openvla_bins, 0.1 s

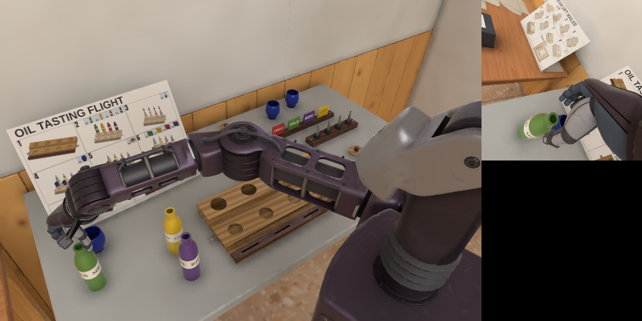R -338 165 719, 0 75 67, -92 -25 28, 59, tips 13 4 105, 18 75 106, 4 75 106, -10 75 102, -23 76 91. Base. Camera 766, 0 -75 -66

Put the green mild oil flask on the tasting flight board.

128 135 135 128 128 128 187 128 128 128 128 128 128 128 128 128 128 128 128 128 128 128 128 128 128
